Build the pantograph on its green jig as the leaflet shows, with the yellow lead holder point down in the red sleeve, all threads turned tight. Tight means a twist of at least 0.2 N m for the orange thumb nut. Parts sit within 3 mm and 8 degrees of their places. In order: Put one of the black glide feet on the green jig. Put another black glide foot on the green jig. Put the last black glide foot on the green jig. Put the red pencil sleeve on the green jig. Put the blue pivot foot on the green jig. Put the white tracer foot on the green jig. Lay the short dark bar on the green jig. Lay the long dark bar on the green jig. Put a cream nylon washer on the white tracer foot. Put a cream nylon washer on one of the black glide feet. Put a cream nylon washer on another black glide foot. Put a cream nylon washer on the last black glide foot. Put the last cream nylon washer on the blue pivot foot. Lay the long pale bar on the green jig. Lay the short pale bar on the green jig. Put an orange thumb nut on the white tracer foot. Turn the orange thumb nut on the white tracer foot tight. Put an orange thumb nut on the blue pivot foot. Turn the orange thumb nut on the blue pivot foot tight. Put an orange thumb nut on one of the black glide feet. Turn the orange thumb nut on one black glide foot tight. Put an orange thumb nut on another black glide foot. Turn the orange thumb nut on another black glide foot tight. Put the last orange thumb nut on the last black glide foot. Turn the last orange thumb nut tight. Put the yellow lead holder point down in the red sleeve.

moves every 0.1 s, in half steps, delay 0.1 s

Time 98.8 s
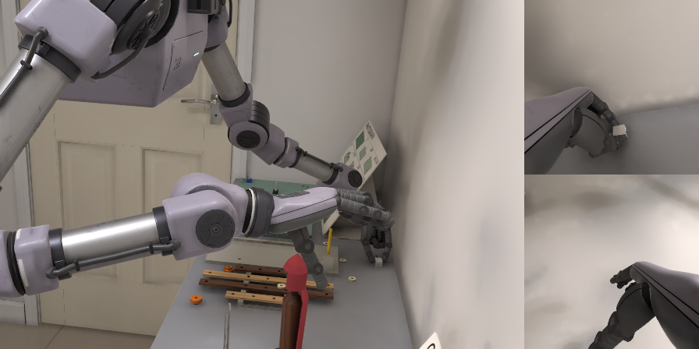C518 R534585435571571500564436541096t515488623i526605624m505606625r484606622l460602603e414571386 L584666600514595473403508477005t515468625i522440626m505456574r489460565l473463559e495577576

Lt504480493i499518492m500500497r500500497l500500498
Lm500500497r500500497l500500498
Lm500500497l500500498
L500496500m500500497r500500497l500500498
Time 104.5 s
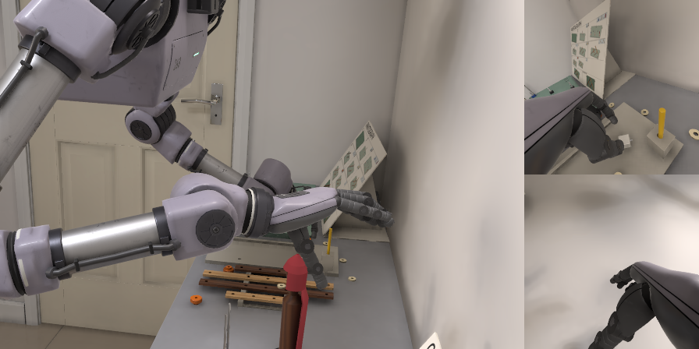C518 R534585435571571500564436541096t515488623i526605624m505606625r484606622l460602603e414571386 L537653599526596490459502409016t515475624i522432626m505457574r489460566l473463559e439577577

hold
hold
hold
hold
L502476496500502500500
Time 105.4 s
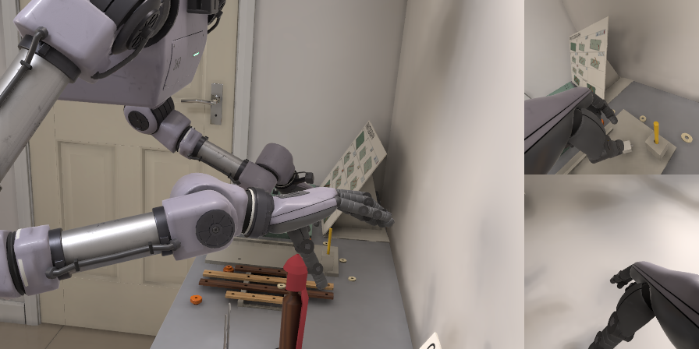C518 R534585435571571500564436541096t515488623i526605624m505606625r484606622l460602603e414571386 L539642597523597490452502412016t515475624i522432626m505457574r489460566l473463559e437572583

L543446431517558516500
L541466432518556514500
L534482443518548509500
L524498456513536505500
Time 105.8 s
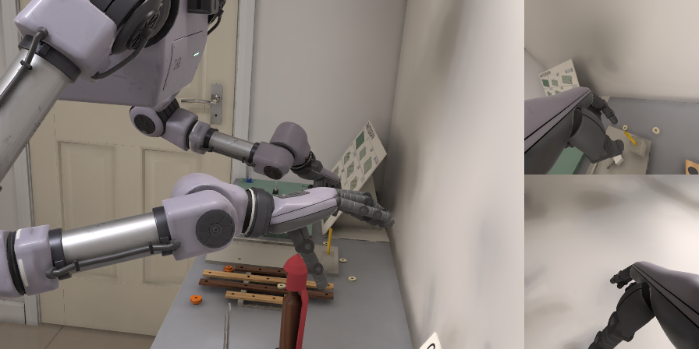C518 R534585435571571500564436541096t515488623i526605624m505606625r484606622l460602603e414571386 L547630584510599496422505438016t515475624i522432626m505457574r489460566l473463559e441575581

L518506471509526504500
L510506485506516502500
hold
hold
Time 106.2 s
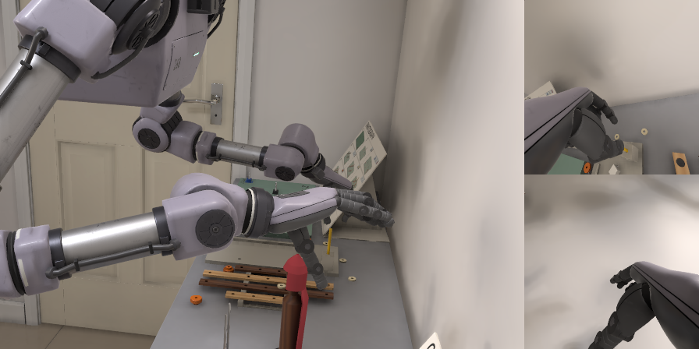C518 R534585435571571500564436541096t515488623i526605624m505606625r484606622l460602603e414571386 L551631577506600502411506455016t515475624i522432626m505457574r489460566l473463559e444580573

hold
hold
B498502499
B494508496
B489514493
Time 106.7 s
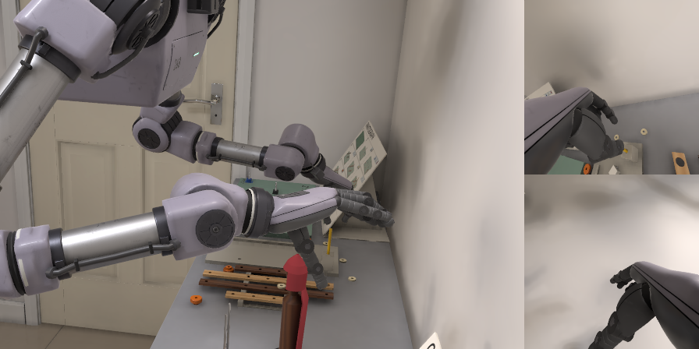C518 R534585435571571500564436541096t515488623i526605624m505606625r484606622l460602603e413571386 L551631577506600502411506456016t515475624i522432626m505457574r489460566l473463559e444580574

B485520491
B481526489
B477532486
B473537484
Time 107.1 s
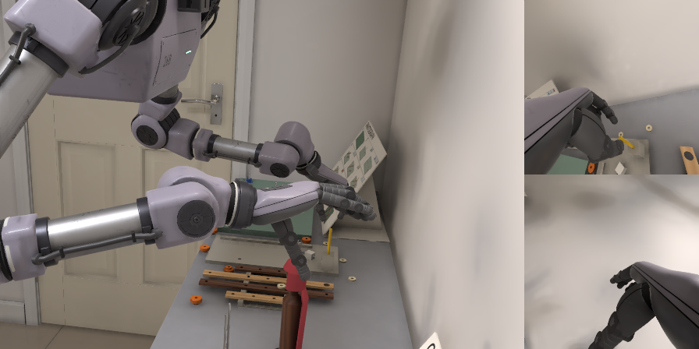C518 R528585441571571498565436540096t515488623i526605624m505606625r484606622l460602603e406571396 L548631583506600502410506458016t515475624i522432626m505457574r489460566l473463559e441580582

B469542481
B466546479
B464549478
B462552477
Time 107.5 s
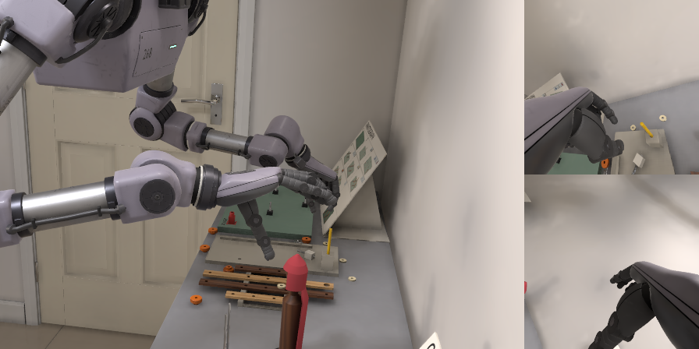C518 R515585456570571495567436536096t515488623i526605624m505606625r484606622l460602603e391571417 L543631597506600501407506463016t515475624i522432626m505457574r489460566l473463559e436580601

B460555475
B458558474
B456560473
B456560474
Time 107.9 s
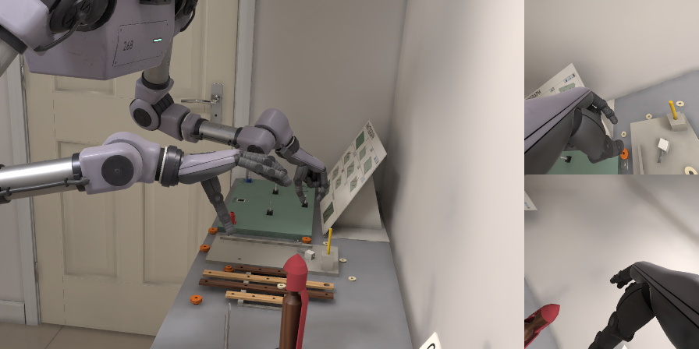C518 R499585476570571490570436531096t515488623i526605624m505606625r484606622l460602603e373571446 L537631614507600501405506470016t515475624i522432626m505457574r489460566l473463559e431580627

B457560474
B457560473
B458558474
B459557475
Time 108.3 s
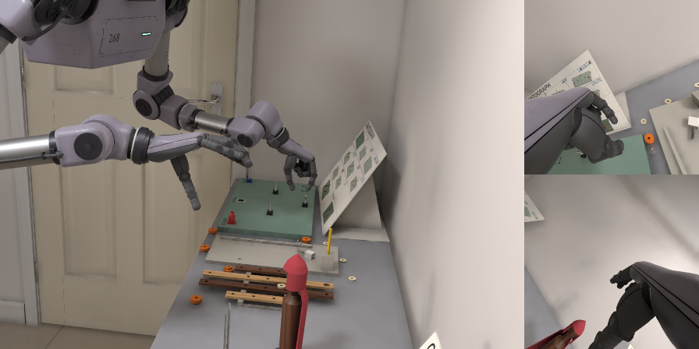C518 R483585500569571484572436526096t515488623i526605624m505606625r484606622l460602603e355571480 L532631635506600501403506477016t515475624i522432626m505457574r489460566l473463559e427580655

B461554476
B463551477
B464549478
B468544480
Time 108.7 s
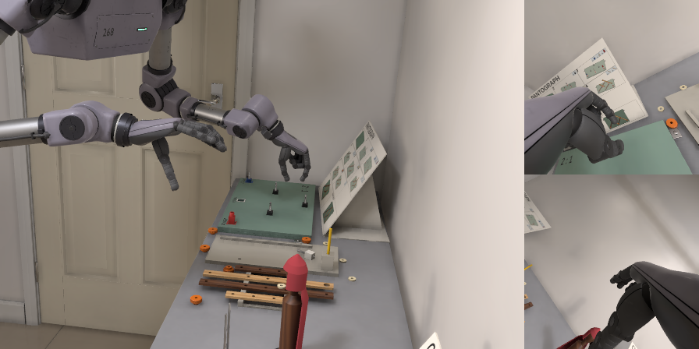C518 R471585523567571479574436520096t515488623i526605624m505606625r484606622l460602603e341571512 L529631654507600500401506484016t515475624i522432626m505457574r489460566l473463559e426580682

B471540482
L502500496 B474535485
B478529487
B482524489
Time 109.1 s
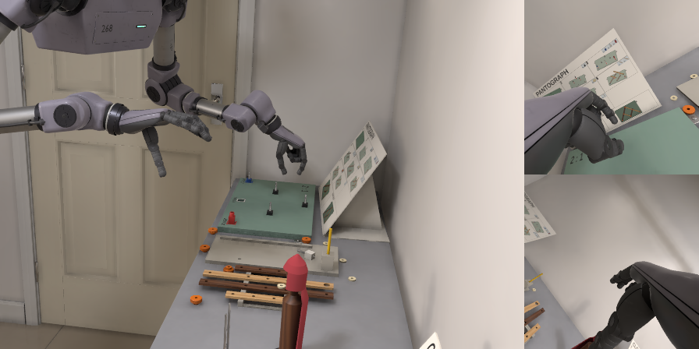C518 R463585541566571476575436516096t515488623i526605624m505606625r484606622l460602603e332571537 L527630668507600500401506490016t515475624i522432626m505457574r489460566l473463559e426580702

B486518492
B491512495
B495506497
hold
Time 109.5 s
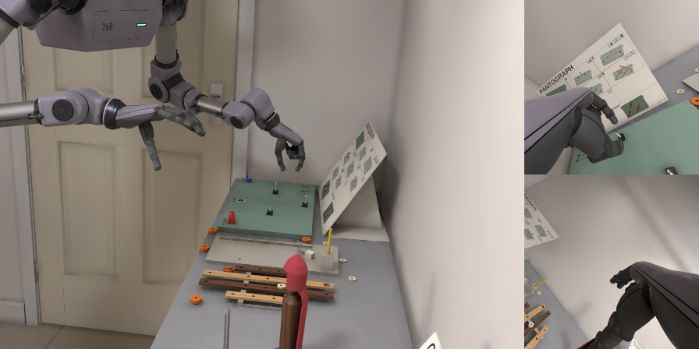C518 R459585549566571474575436514096t515488623i526605624m505606625r484606622l460602603e329571549 L527631676506600499401506492016t515475624i522432626m505457574r489460566l473463559e426580711

hold
hold
hold
L500500496500502500500
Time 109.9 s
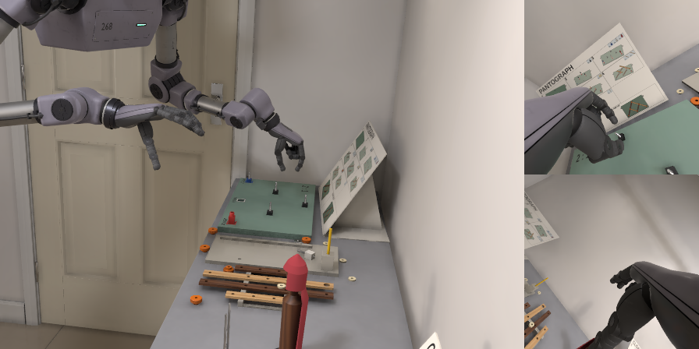C518 R458585549566571474575436514096t515488623i526605624m505606625r484606622l460602603e328571549 L527631675507600499401506492016t515475624i522432626m505457574r489460566l473463559e426580712

L501496477506516500500
L504492452513532499500
L509494426519550495500
L510498407525566491500
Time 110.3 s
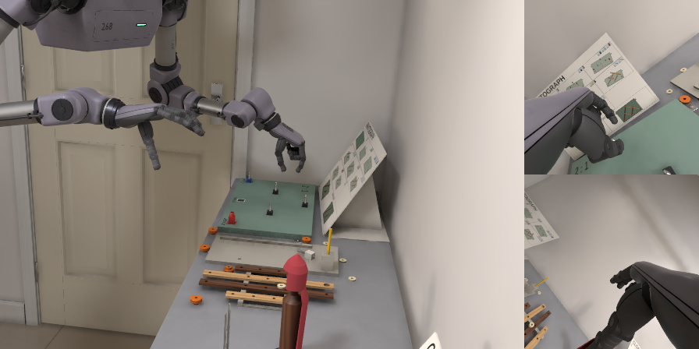C518 R458585550566571474575436514096t515488623i526605624m505606625r484606622l460602603e328571550 L528630669507600505401507509016t515475624i522432626m505457574r489460566l473463559e426583707

L510504396526576485500
L511506392525580480500
L511510394523582475500
L511514394518584471500
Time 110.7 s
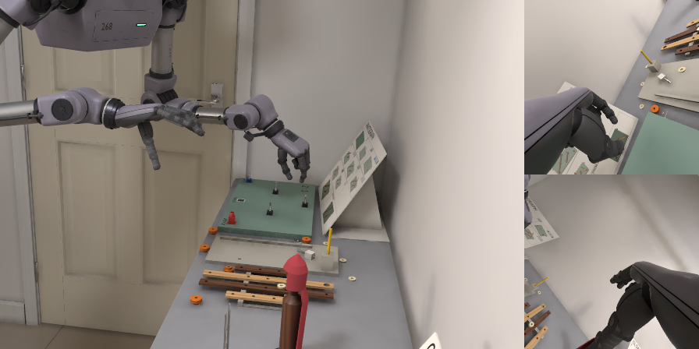C518 R458585549565571474575436514096t515488623i526605624m505606625r484606622l460602603e328571550 L531630647525596515421511560016t515475624i522432626m505457574r489460566l473463559e425590687

L510518396513584469500
L511522399508582469500
L511526403504580469500
L512532401498582467500
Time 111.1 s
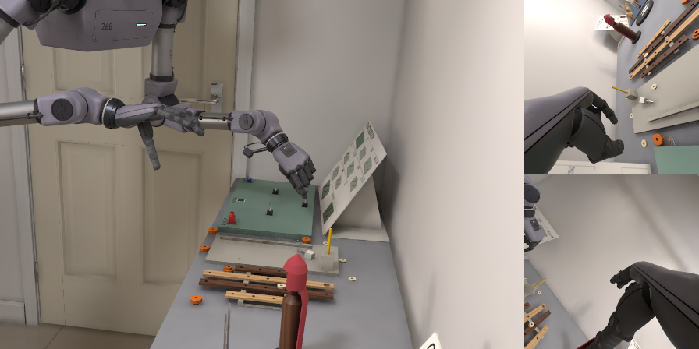C518 R458585549565571474575436514096t515488623i526605624m505606625r484606622l460602603e328571550 L534634625551586501472515595016t515475624i522432626m505457574r489460566l473463559e428592675

L512538408493580469500
L514544419489572474500
L512552434489560480500
L510556454491544485500
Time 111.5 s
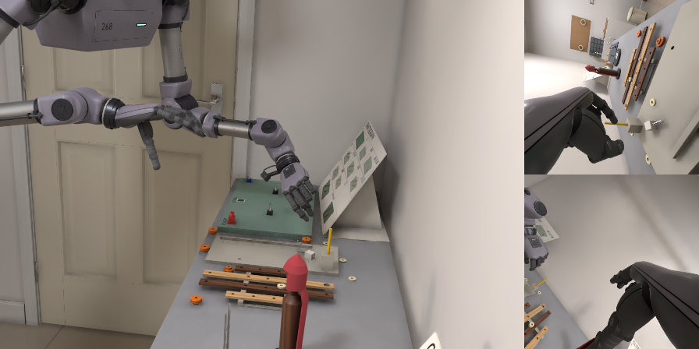C518 R458585549566571474575436514096t515488623i526605624m505606625r484606622l460602603e328571550 L537642604561572467528519594016t515475624i522432626m505457574r489460566l473463559e442592672

L503554476494526493500
L501548492496512498500
L499530502
hold
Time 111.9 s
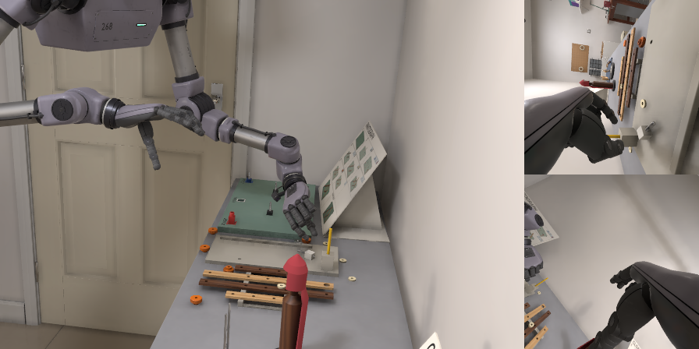C518 R458585549566571474575436514096t515488623i526605624m505606625r484606622l460602603e328571550 L538652599558568455544520587016t515475624i522432626m505457574r489460566l473463559e454590669

hold
hold
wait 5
L500518500
L500536500
